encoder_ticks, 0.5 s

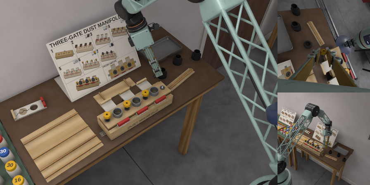R joints 2 47 88 -14 69 124, 773 -97 130, -38 -21 -90, -83 50 23, 31. Torso joints 153. Camera 69 573 1117, 50 -40 -77, -61 -79 1
2068,2582,3044,1892,2830,3463,31,153

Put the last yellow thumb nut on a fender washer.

1964,2609,3062,1709,2952,3671,21,153
